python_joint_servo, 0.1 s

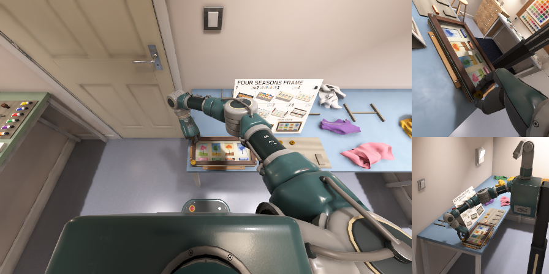R joints 66 -7 -100 45 92 -103 -157, 470 62 836, 0 1 -100, -86 -52 0, 16, tips 15 32 123, 23 62 125, 6 63 125, -10 43 56, -22 42 51. Torso joints 791. Base. Head 0 62. Camera 119 -1 1493, 47 0 -88, 0 -100 0
arm.servo_j([1.153, -0.117, -1.739, 0.777, 1.610, -1.789, -2.736])
arm.gripper.move(0.016)
arm.move_thumb(0.015, 0.032, 0.123)
arm.move_index(0.023, 0.062, 0.125)
arm.move_middle(0.006, 0.063, 0.125)
arm.move_ring(-0.010, 0.043, 0.056)
arm.move_little(-0.022, 0.042, 0.051)
torso.move(0.791)
base.move(0.000, 0.000, 0.000)
head.move(0.001, 1.081)

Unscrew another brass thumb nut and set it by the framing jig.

arm.servo_j([1.151, -0.116, -1.739, 0.779, 1.606, -1.787, -2.722])
arm.gripper.move(0.001)
arm.move_thumb(0.014, 0.046, 0.119)
arm.move_index(0.022, 0.057, 0.123)
arm.move_middle(0.006, 0.056, 0.122)
arm.move_ring(-0.011, 0.042, 0.056)
arm.move_little(-0.021, 0.041, 0.051)
